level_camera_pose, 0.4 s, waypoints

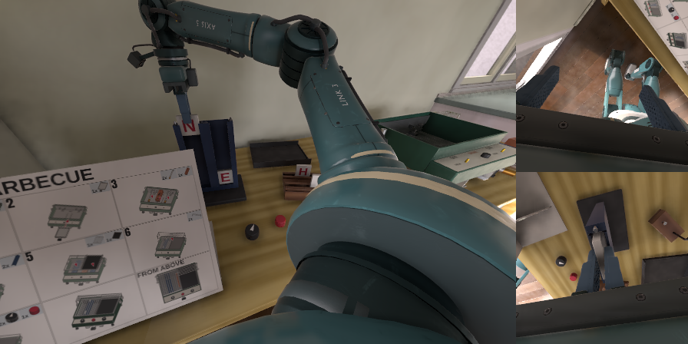R -191 156 464, 1 100 -1, -21 1 98, 8. L -399 83 -128, -1 100 0, 64 1 77, 110. Base. Head -50 36. Camera 1193, 0 59 81, 100 0 0
R452539366501600499479501598008 L400521218499600500564501577110 B500500500 E500500

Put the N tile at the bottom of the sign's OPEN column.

R452539366501600499479501598025
